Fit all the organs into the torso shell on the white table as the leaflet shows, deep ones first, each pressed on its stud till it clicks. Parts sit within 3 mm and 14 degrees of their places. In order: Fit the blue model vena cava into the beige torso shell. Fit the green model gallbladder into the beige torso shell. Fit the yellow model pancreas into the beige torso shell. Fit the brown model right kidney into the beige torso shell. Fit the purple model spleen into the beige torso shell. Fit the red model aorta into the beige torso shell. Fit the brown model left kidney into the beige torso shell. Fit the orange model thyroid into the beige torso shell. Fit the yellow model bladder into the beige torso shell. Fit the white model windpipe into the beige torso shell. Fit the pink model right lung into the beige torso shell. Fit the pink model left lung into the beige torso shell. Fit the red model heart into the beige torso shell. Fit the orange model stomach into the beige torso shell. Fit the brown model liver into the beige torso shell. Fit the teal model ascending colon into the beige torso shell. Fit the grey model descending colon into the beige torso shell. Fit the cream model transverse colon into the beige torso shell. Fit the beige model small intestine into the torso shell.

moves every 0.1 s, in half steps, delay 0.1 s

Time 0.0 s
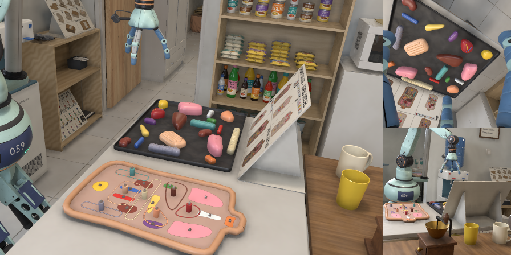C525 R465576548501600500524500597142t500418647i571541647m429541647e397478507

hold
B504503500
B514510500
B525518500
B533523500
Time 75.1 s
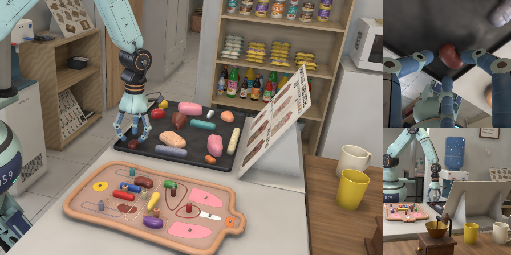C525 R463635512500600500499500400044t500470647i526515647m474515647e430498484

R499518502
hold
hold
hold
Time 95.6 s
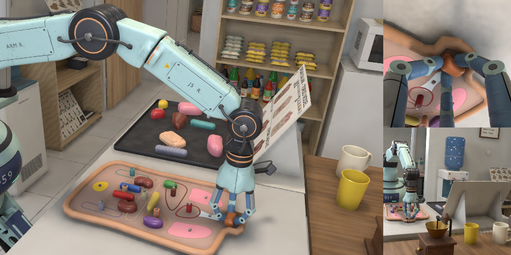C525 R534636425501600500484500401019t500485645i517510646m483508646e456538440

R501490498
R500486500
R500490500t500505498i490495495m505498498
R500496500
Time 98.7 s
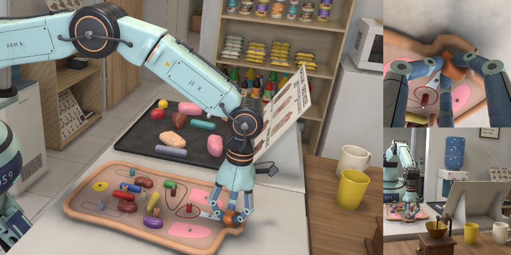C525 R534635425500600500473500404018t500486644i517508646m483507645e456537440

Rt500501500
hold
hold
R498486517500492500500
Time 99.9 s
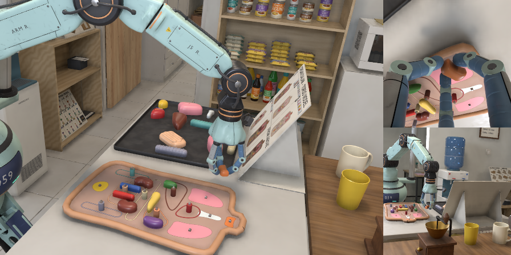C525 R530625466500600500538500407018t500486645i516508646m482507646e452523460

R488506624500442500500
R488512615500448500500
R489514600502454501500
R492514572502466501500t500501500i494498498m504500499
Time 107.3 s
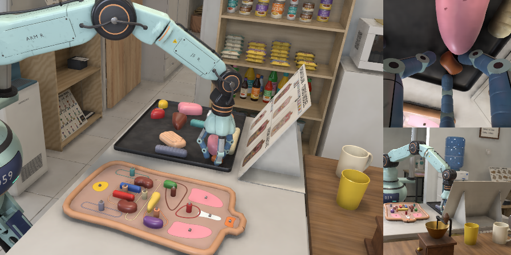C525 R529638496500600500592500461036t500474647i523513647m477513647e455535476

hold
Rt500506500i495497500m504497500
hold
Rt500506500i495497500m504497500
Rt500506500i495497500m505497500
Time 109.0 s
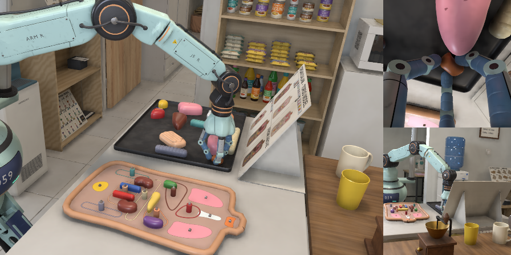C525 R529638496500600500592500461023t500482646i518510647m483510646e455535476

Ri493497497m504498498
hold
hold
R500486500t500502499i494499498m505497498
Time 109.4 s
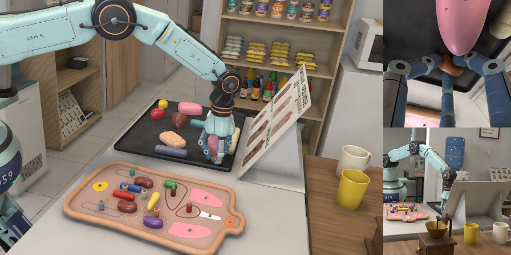C525 R529638496500600500592500461022t500482646i517508646m483511646e455535476

R501470498
R501452489500504500500
R501444476500510500500
R502456447500524500500
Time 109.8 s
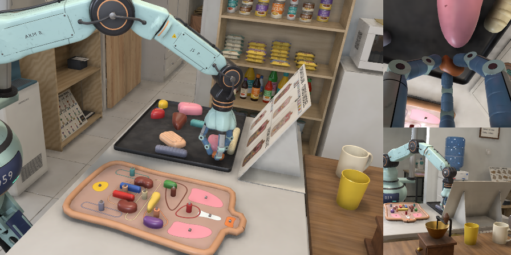C525 R530630494500600500591500459021t500482646i517509646m483510646e453529474

R504478419500538500500i494499498
R507492394500548500500t500503499m506497498
R508500380499554502500
R507502373499558502500i494498498
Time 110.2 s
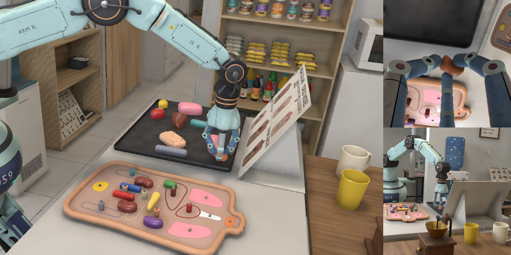C525 R530626478501600500578500438021t500482646i516509646m482510646e453525466

R507502373500560500500i493498497m507497497
R507502369498560499500t500503499i492498497m508497497
R507506373497558501500
R507510382499554502500
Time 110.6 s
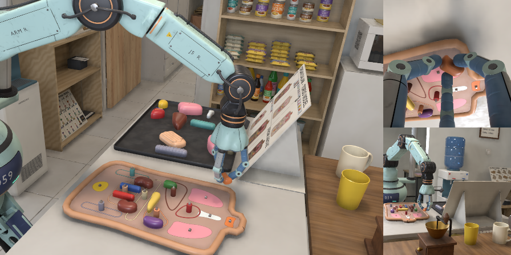C525 R532626450500600501543500410021t500483646i516509646m483510646e454526452

R506514397500546500500
R505514424498534499500
R502510452498522499500
R501506480498510499500m508496496
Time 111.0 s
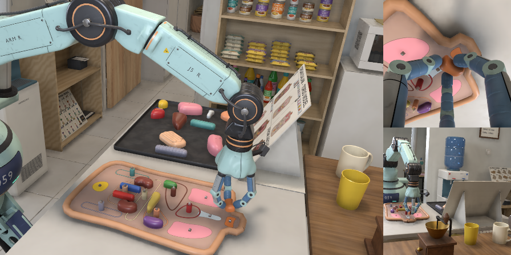C525 R533629426500600501507501400021t500483646i516509646m483510646e455533440

R501502494
R500500500
Rm508497497
R500500500500502500500
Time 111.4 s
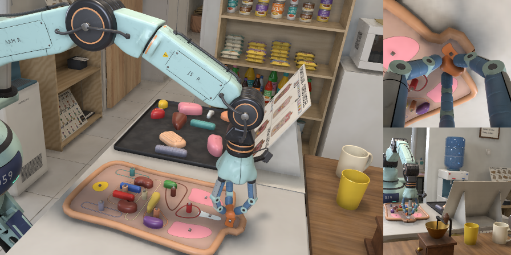C525 R533630424500600500505500400021t500483646i516509646m483509646e455533440

R504508500500512500500
R508518502500520500500
R506522501500514500500
R502518501
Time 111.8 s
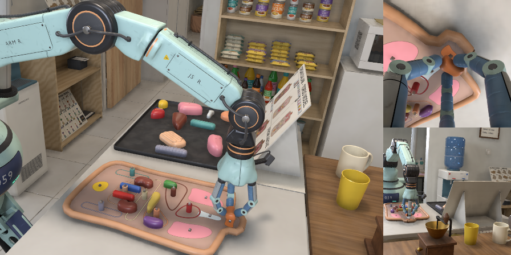C525 R534632424500600500496500400021t500483646i516509646m483510646e456535440

R500518500
R500516500
R500514500
R500512500m509497496
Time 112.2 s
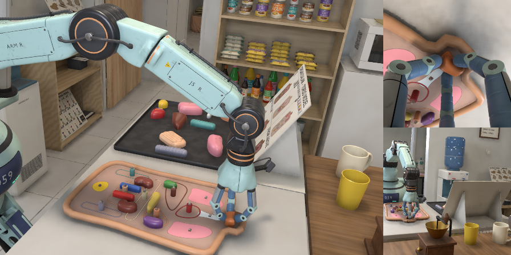C525 R534635425500600500494500400021t500483646i516509646m483509646e456538440

R499510497
R501512498
hold
hold
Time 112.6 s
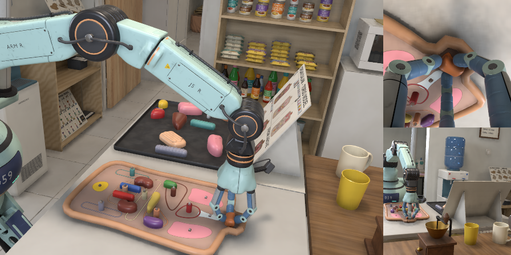C525 R534636425500600500495500400020t500483645i516509646m483509645e457539440

R501514498
hold
R501514498
Rm508498497
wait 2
R501516498
R501518498
hold
Rt500504499i493496497m506497498
hold
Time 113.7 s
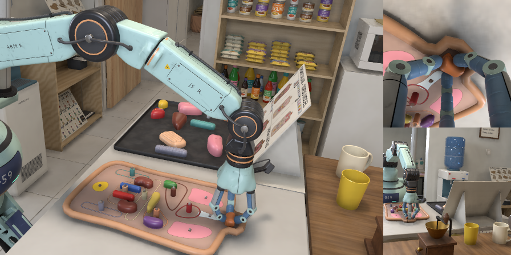C525 R534636425501600500495500400020t500484645i517509646m483509645e457539440

hold
R501504498
R501492498
R501486498
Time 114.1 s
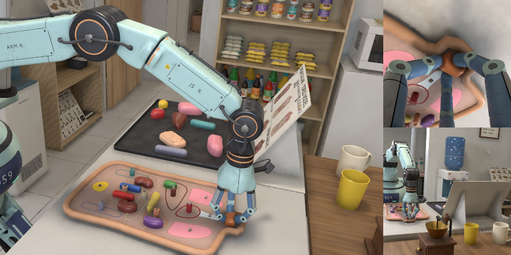C525 R534636425500600500495500400020t500483646i517508645m483509645e457539440

R499482497
R498486499m507497497
R500496500t500504498
hold
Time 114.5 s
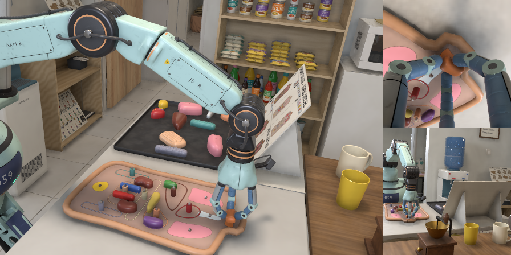C525 R534633424500600500494500400020t500483646i517508646m483509646e456536440

hold
R497506501500510500500
R497514501500516500500
R498516499500510500500
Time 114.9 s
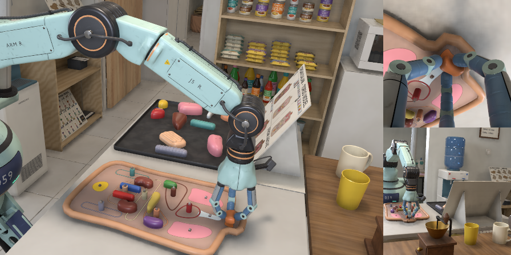C525 R534634424500600500490500401020t500483646i517508646m483509646e456537440

R500514500
R500516500
R500518500
R500516500i493499498
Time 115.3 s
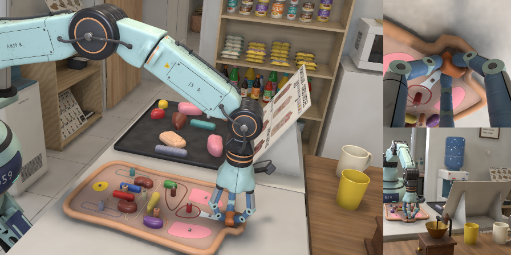C525 R534636424501600500487500401019t500484645i517507645m483507645e456538440

R498512499
hold
Rm507499498
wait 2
R500502500
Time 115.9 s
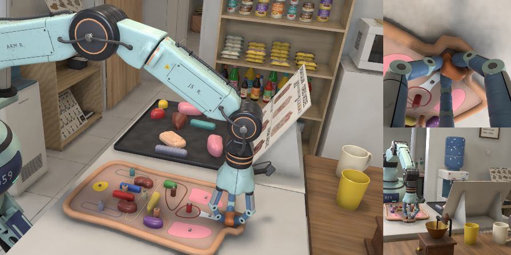C525 R534637424501600500487500401018t500485644i517507645m483507645e456538440

R500494500i492500498
R501486498
R499482497i491499497m508499497
R500488500t500501500
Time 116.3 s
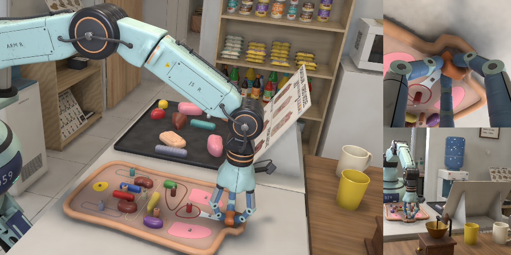C525 R534635424500600500487500401018t500486644i517509646m483508646e456537440

Rm509499497
hold
hold
R498486517500492500500
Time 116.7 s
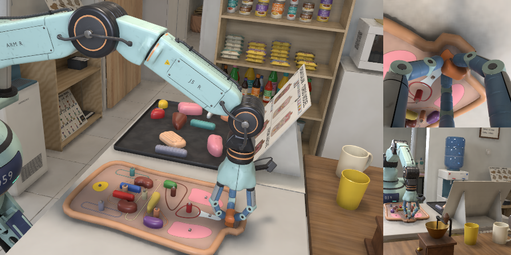C525 R534634424500600500487500401019t500485645i517509646m483509646e456537440

R497470537500480500500
R496460565500466500500
R494464591500454500500
R493476609500442500500m509499496
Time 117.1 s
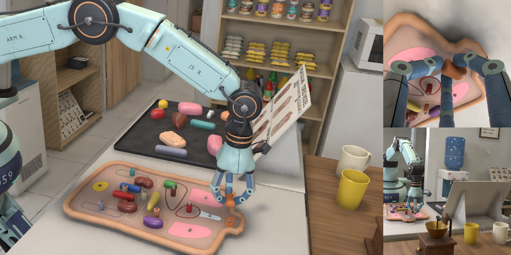C525 R533628435501600500506500400019t500485645i517509646m483509646e455531444

R492492617502436501500
R492500622502436501500
R492500624500436500500m509499497
R493502622500436500500
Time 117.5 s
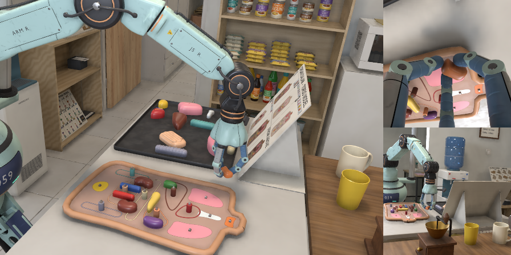C525 R532626461500600500552500415019t500485645i517509646m483509645e453525457

R492506620502436501500
R493512611502442501500
R493514597500448500500
R495512572500460500500i490499496
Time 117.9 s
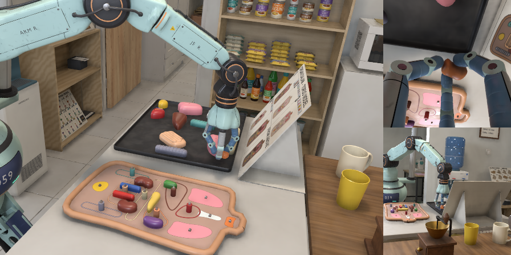C525 R530628489500600500587500451019t500486645i517509646m483509646e453528472

R497510546502476501500t500500499
R499512520502490501500
R499516506i491499497
R500520500t500502500i493497497m507497497
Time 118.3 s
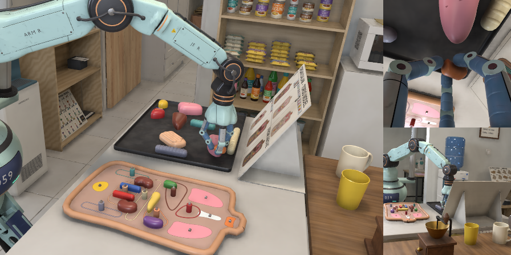C525 R529630495500600500592500462019t500485644i517509646m483509646e454530475

R500524500
R501524498501500498500
R501524498
R500522500i492498497
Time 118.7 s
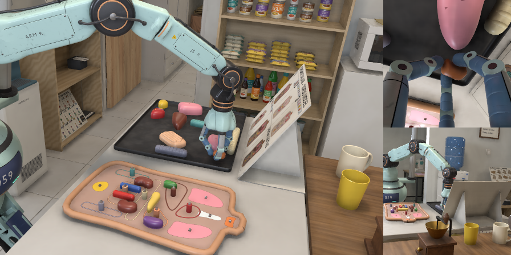C525 R530635495500600500592500462018t500486645i517508646m483508646e455533476

R500518500
hold
R500502500
Rt500502499
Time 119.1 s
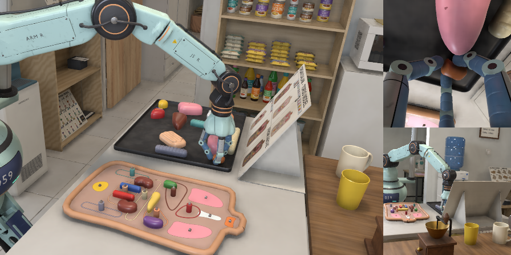C525 R530638495500600500592500462018t500486645i517508646m483508646e455535476

hold
Rt500501499i494499498m506499498
Ri498500500m502500500
Rt500499500i501501500m499501500
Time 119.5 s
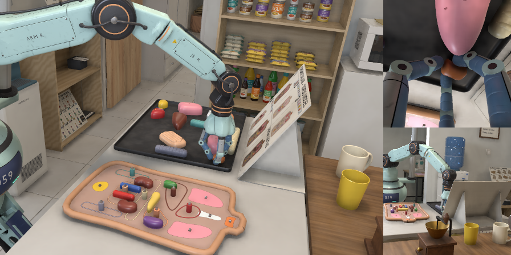C525 R530638495500600500592500462019t500486645i517508646m483509646e455535476

Rt500497501i503502500m497502500
Rt500495501i504502500m496502500
Ri503502500
Rt500495500m499501500
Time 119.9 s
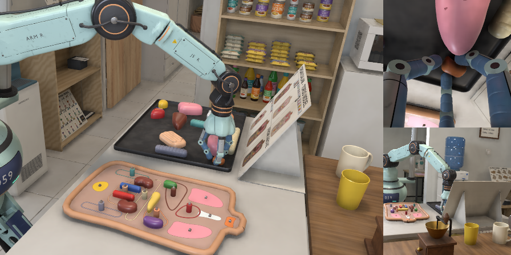C525 R530638495500600500592500462026t500482645i520510646m479510646e455535476

Rt500495501i501501500m500501500
R500498500i500501500
R500486500t500497501i500501500m500501500
R500470500i500501500
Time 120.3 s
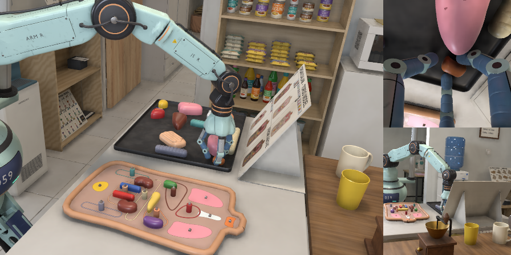C525 R530637495500600500592500462031t500476646i521511646m479512646e455534476

R500458500
R500454500
R500456500
R500466500
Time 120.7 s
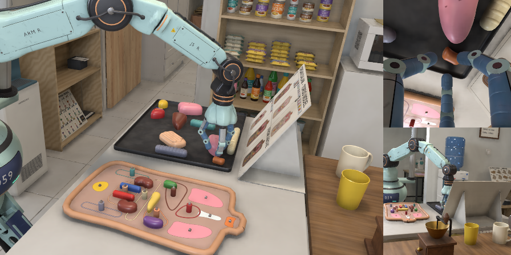C525 R530628495501600500592500462032t500476646i521512646m479512646e454530475

R500480500
hold
hold
hold
R506518496500486500500
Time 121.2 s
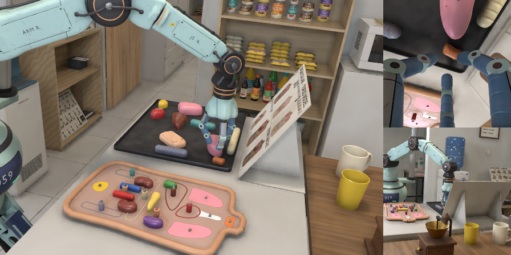C525 R530625495500600500592500462032t500476646i521512646m479512646e453527475

R511536492500474500500
R509542496500480500500
R503538499
R500530500
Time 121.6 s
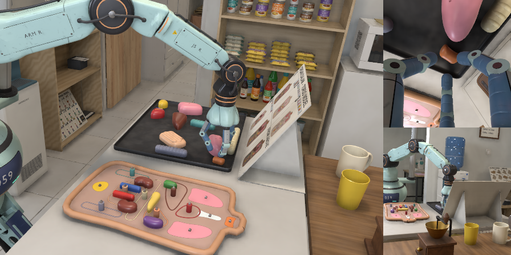C525 R531631495500600500596500474032t500476646i521512646m479512646e455532475

R498526499
R500520500500500500500
R500514500
R503508499
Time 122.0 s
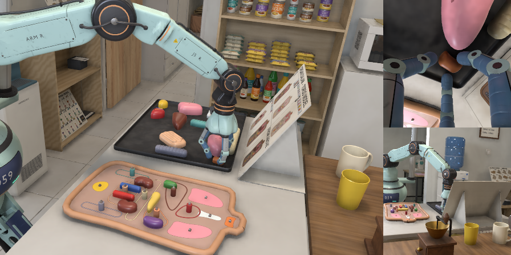C525 R531637494500600500597500474032t500476646i521512646m479512646e456535475

R505504498
R510502498
R515500497
R511496497
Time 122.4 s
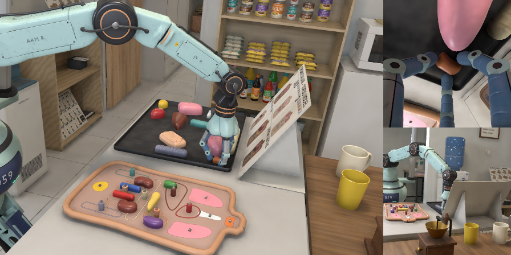C525 R532638494500600500597500474032t500476646i521512646m479512646e456538475

R503488499
R500464500
R500448500500496500500t500498500i502501500m498501500
R499460497500478500500
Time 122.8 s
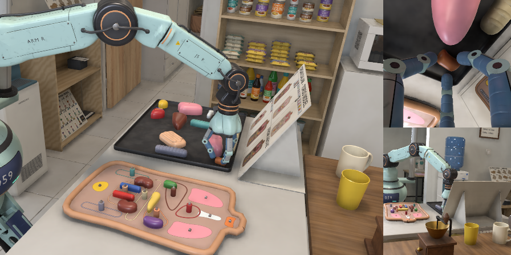C525 R534634494500600500597500474032t500476646i521512646m479512646e456537475

R498480495500460500500i501501500
R500488496500450500500
R500490496500452500500
R499496497500470500500
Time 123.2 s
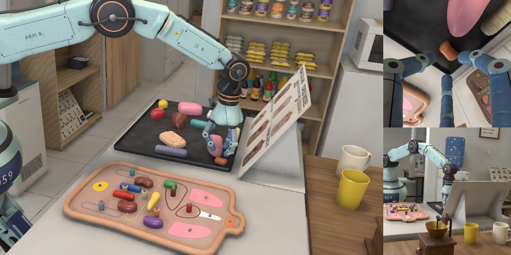C525 R533628493500600500600500500036t500474647i523513646m477513646e455533474

hold
hold
R500520500500494500500
R500540500500490500500
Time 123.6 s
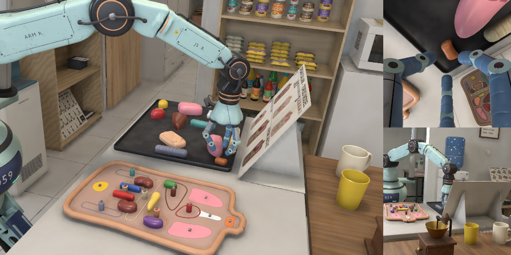C525 R533627493500600500599500513036t500474647i523513646m477513646e455532474

R500544500
R500536500500498500500
R500528500
R501518498
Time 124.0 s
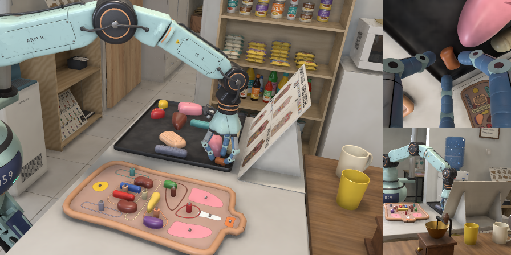C525 R533636493500600500598500518036t500474647i523513646m477513646e456537475

hold
R500502500
Rt500505500i496498500m504498500
hold
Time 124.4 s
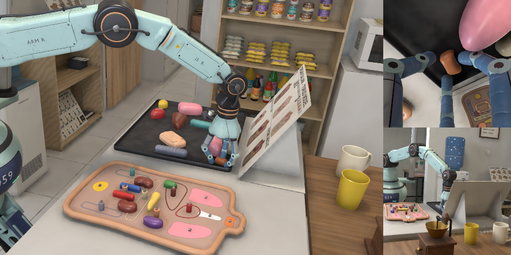C525 R533638493500600500598500518036t500474647i523513646m477513646e457539475

Rt500505500i496498500
Rt500505500i496498500m504498500
Rt500505500i499499500
Rt500502499i498498499m502499499
